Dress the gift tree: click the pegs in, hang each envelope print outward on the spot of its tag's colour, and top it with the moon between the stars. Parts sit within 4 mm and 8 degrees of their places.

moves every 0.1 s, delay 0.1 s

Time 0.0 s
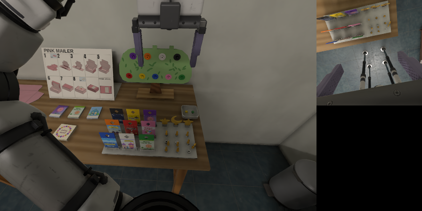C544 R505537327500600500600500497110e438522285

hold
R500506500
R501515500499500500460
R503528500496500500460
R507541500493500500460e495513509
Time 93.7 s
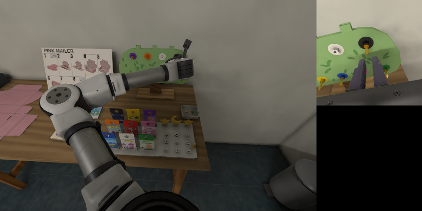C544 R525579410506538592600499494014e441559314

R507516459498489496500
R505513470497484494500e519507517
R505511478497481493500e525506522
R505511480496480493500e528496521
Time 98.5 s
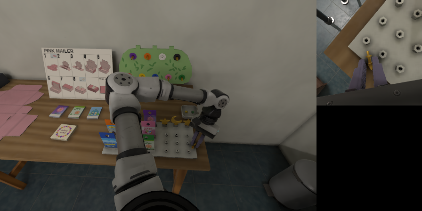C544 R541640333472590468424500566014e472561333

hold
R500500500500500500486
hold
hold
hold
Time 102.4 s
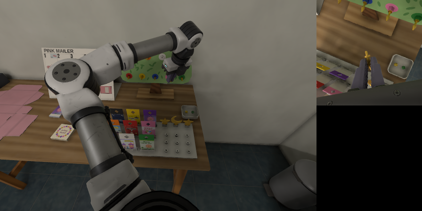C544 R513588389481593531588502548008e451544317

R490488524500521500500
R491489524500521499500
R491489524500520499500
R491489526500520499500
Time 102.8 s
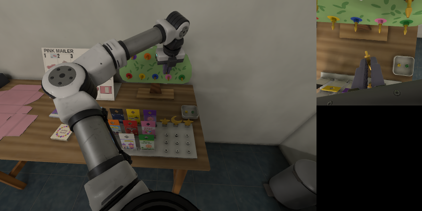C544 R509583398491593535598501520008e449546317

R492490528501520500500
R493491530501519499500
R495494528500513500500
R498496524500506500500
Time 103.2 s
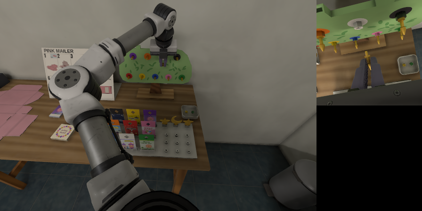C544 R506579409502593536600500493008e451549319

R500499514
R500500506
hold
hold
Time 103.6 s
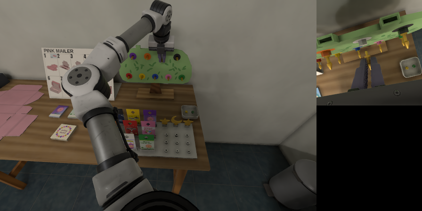C544 R505578416504593536599500488008e456549322

R500500500
R500499502501500500500
R499498505
R499499507
R500500507501500500500
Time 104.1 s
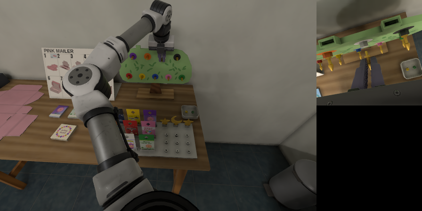C544 R505578417504593536599500488008e456549322

R501500506
R500500506
R500500506
R500500506
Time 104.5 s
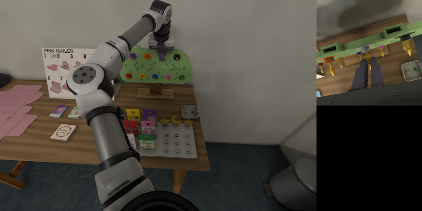C544 R505578420504593537599500488008e458549323

R500500508
R500500509
hold
hold
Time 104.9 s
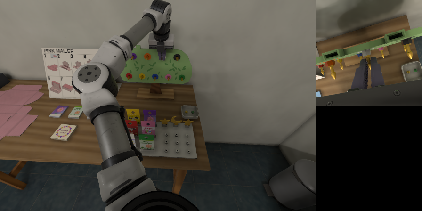C544 R505578422504593536599500488008e460549325

R500500501
R500500499
R500500498
hold
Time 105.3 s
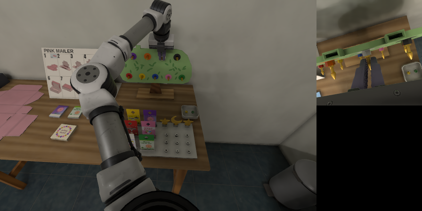C544 R505578421504593537599501488008e459549324

hold
R500500499499500500520
hold
hold
hold
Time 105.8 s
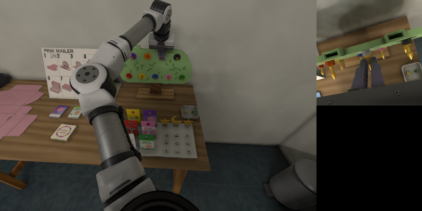C544 R505578421504593537599500488008e459549324

hold
hold
hold
hold
R500500492500500500540
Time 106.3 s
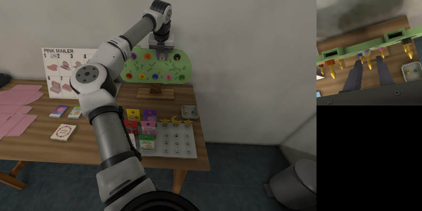C544 R505578421504593537599500488028e459549324

R498500484500500500540
R495501474500500500528
R491503468
R484508462501500499500e462507475
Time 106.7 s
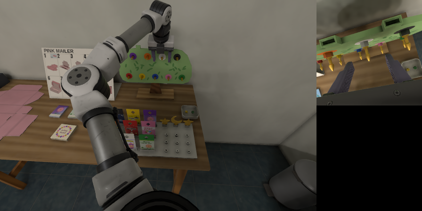C544 R505578415504593537599500488070e454549321

R477513458502500499500
R473516457504499499500
R472517458506498500500
R471518459507498500500
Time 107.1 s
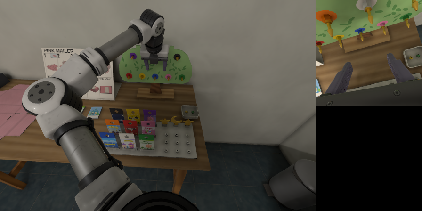C544 R497582399505591540599500489070e438552309

R470519459507498499500
R471520460507498499500
R471521461507498499500
R472523462507498500500
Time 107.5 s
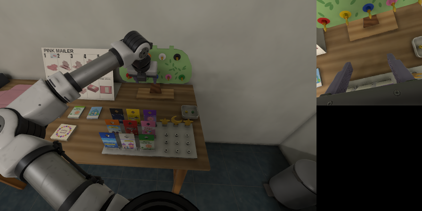C544 R485590383504587550600500492070e422558290

R472524462507498499500e478529447
R474525463
R477526466
R485523475500500500500
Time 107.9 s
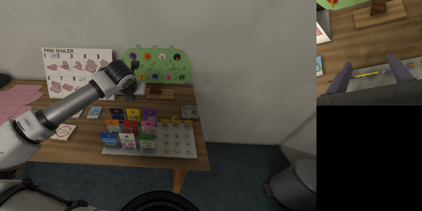C544 R474599368504582558600500494070e412569268

R493518485
R498510494
hold
R500501500
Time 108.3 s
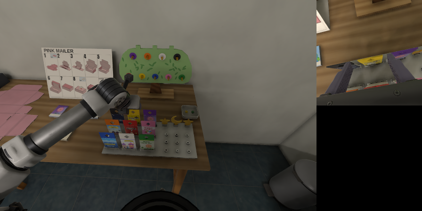C544 R470606361504581558600500494070e410574258

hold
hold
R500507503499499501500
R501514505499498502500
R501519507
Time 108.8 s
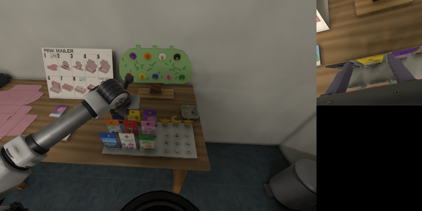C544 R470608362503582557600501494070e410574259

R501519507
R500518506
R500515505
R500509503
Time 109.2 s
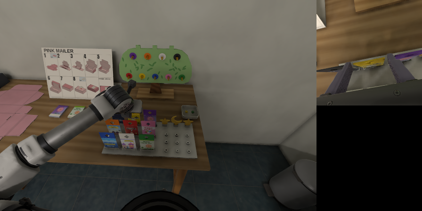C544 R470615364501582557600501495070e411577262

hold
hold
R500500500500500500487
hold
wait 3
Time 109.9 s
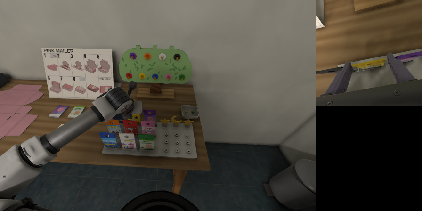C544 R471617365501582557600501495070e411578262

hold
hold
R500500500500500500496
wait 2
R500492500
R500483502
R501477510
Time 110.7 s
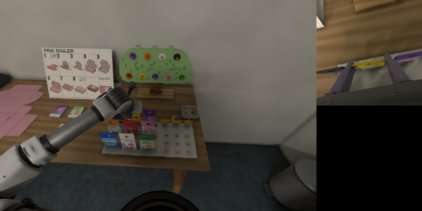C544 R471616365502582557600501495060e411577262

R502478521e504491521
R504484536501501500500
R505491548502501500500
R506496554
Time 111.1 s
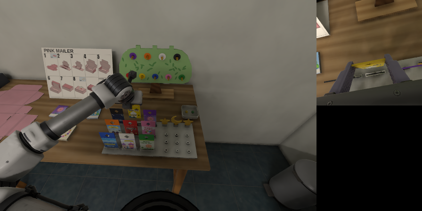C544 R471608372502582557600501495060e413574270

R506499556503500500500
R505501556
R505503555503500499500
R505503554e521505538
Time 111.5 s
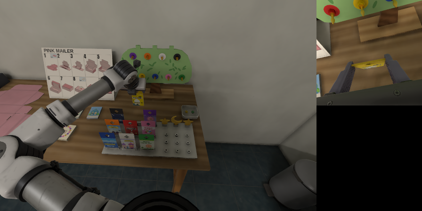C544 R473607394502581559600501495060e419572287

R504503550503501500500e521507535
R503502540
R501500527
R501502513
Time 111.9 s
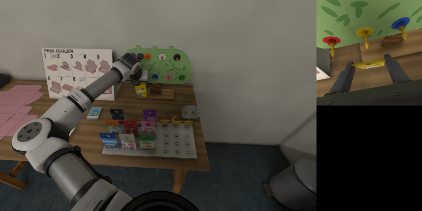C544 R475609414503579561600501494060e427575301

R500500505
hold
hold
hold
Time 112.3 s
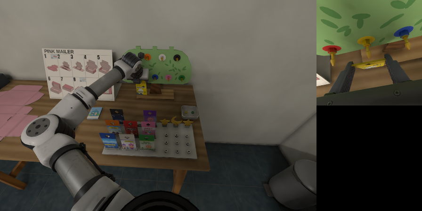C544 R476609417503579562600501494060e428575303

R501500503
R502500507500500499500
R502500511
R501500513
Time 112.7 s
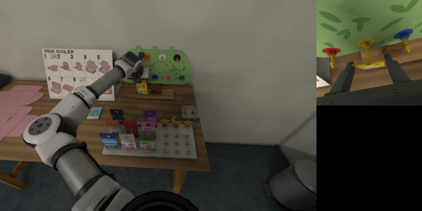C544 R476609419503579562600501494060e429575304

R501500513
R501501512
R501502509
R501504506
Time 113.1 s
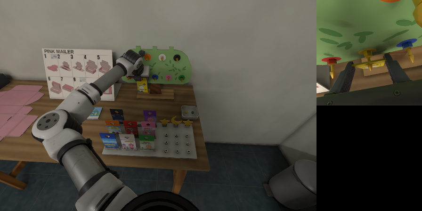C544 R476609424504579562600500494060e432575308

hold
R499502501
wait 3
R500500499500500500514
R500500499500500500509
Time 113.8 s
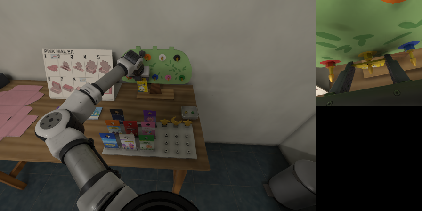C544 R476610425504579562600501494060e433575309

R500500500
hold
hold
hold
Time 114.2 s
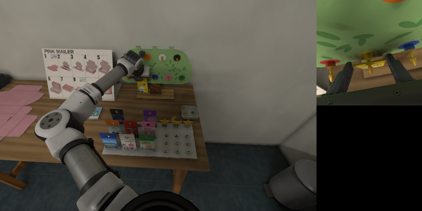C544 R476610425504579562600501494069e433575309

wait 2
R500497493
R499494484
R498490473
R497489465
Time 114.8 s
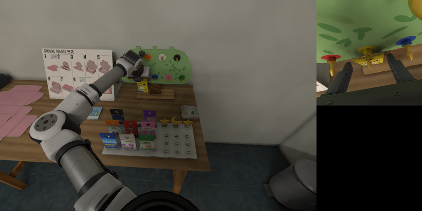C544 R476609421503579562600501494069e431575307

R496489456499500500500
R495490449e478497466
R495491445498500500500e477498461
R495493444e480499461
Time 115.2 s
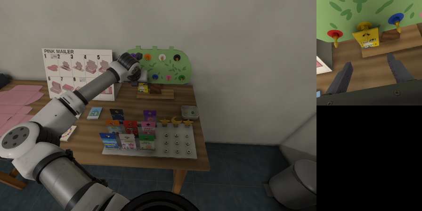C544 R475604403503579561600501494069e423572295

R495494443498500500500
R495496443
R495496443498500500500
R495498443
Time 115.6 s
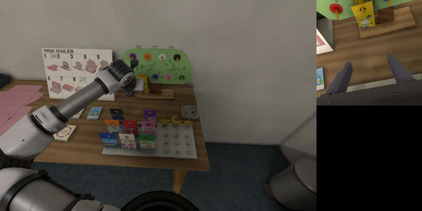C544 R472602380503580560600501494069e415571278

R495500443498500500500e490505454
R495502444
R495505446498500499500
R495509450
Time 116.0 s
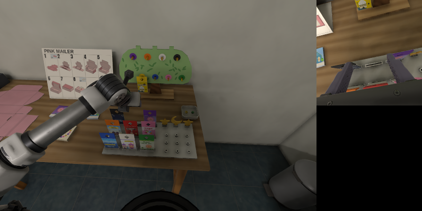C544 R470602358503581559600501494069e411573259

R497512461
R498512475499500500500
R499508488
hold
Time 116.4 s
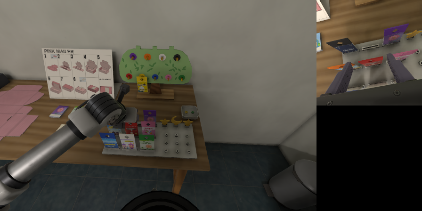C544 R469606344503581558600500494069e410577243

hold
hold
R501508503
R501516505499501501500
R501522507
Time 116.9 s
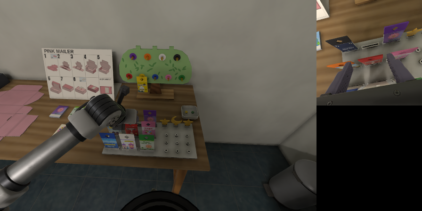C544 R469607344503582558600500494069e410578242

R500521507
R500519506
R500516505
R501510504
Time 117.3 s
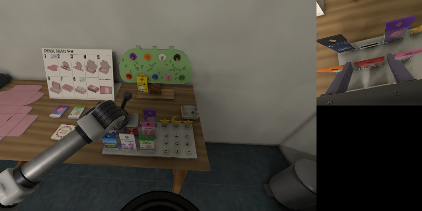C544 R469615347503582557600501493069e410581244

hold
R500500500
R499500499500500500488
hold
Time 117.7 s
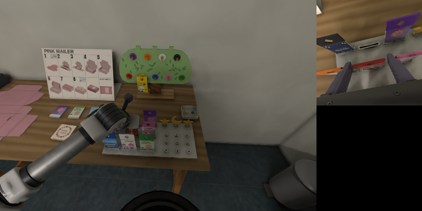C544 R470618348503582557600501493069e410582245

R500500500
hold
hold
hold
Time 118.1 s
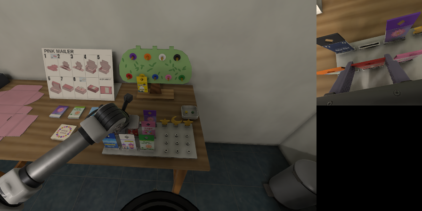C544 R469618347503582557600501493060e410582245

hold
R500500500500500500496
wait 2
R500491500
R500479501
R500464503e499483508
R500455506
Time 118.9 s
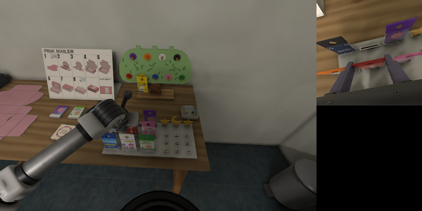C544 R469613348503582557600500493060e410580245

R498448512
R497447520501500500500
R494451531
R492460540
